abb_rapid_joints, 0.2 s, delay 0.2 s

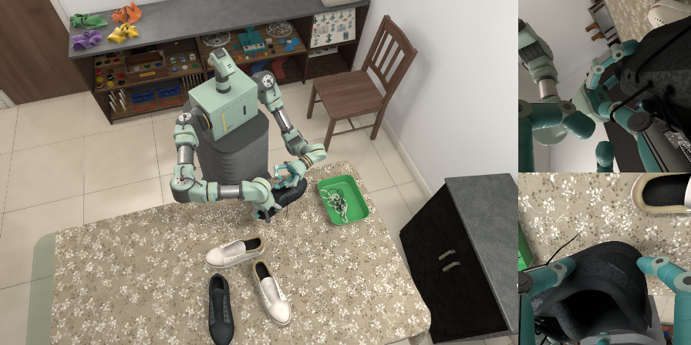R joints 105 38 -101 94 -99 96 -9, 517 -161 244, -5 20 -98, -83 -55 -7, 88, tips 0 -46 146, 42 25 147, -54 29 146. L joints 41 2 -14 102 114 -96 -10, 498 -83 322, 2 -99 -10, 5 10 -99, 10, tips 0 1 147, 16 -10 109, -17 -9 108. Torso joints 337. Base. Camera 994 -568 1564, -41 32 -85, 64 77 -1
T_ROB_R: MoveAbsJ [105.1,37.7,-100.6,93.7,-98.6,96.3,-9.2], vmax, fine, tool0;
T_ROB_R: g_MoveTo 87.6;
T_ROB_R: Set_thumb [0.0,-45.8,146.2];
T_ROB_R: Set_index [41.9,25.0,146.6];
T_ROB_R: Set_middle [-53.5,28.8,146.0];
T_ROB_L: MoveAbsJ [41.1,1.6,-13.7,101.9,113.6,-96.2,-10.5], vmax, fine, tool0;
T_ROB_L: g_MoveTo 9.9;
T_ROB_L: Set_thumb [0.0,0.9,146.6];
T_ROB_L: Set_index [16.3,-9.9,108.7];
T_ROB_L: Set_middle [-16.6,-9.1,108.4];
Set_torso [337.1];
Set_base [0.0,0.0,0.0];

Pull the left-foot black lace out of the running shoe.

T_ROB_R: MoveAbsJ [105.1,37.8,-100.5,93.7,-98.5,96.2,-9.3], vmax, fine, tool0;
T_ROB_R: g_MoveTo 73.0;
T_ROB_R: Set_thumb [-1.0,-22.0,140.3];
T_ROB_R: Set_index [16.3,12.0,140.6];
T_ROB_R: Set_middle [-18.3,5.8,138.2];
T_ROB_L: MoveAbsJ [39.0,-1.7,-11.0,103.1,113.7,-94.2,-17.7], vmax, fine, tool0;
T_ROB_L: g_MoveTo 9.8;
T_ROB_L: Set_thumb [0.0,-0.1,146.5];
T_ROB_L: Set_index [16.3,-9.8,109.0];
T_ROB_L: Set_middle [-16.7,-9.1,108.4];
Set_base [0.0,-0.1,0.0];
